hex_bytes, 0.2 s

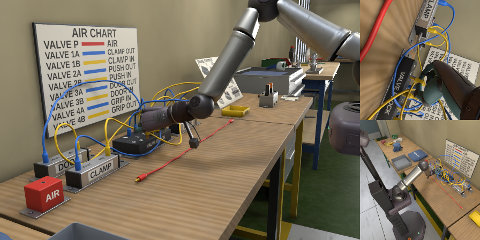R -120 286 1035, -38 41 83, -91 1 -42, 2, tips 19 34 106, 19 57 108, 7 45 63, -10 43 56, -22 42 51. Base. Camera 366, 0 24 97, 100 2 0

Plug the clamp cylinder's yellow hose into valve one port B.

800800800800800800FEB800800800800800800800800800800800800800800800800800800
